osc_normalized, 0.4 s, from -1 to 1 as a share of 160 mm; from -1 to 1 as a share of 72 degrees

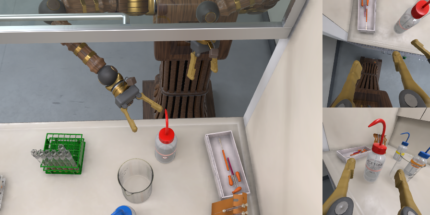R 522 -203 141, 75 64 -17, 65 -76 0, 100. L 393 -9 228, 38 0 -92, 40 -90 16, 80. Camera 1100 -200 1227, -49 4 -87, 4 100 2

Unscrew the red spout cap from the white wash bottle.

[0.087, 0.063, -0.026, 0.001, 0.000, -0.006, -1.00, 0.000, 0.000, 0.000, 0.000, 0.000, 0.000, -0.60]
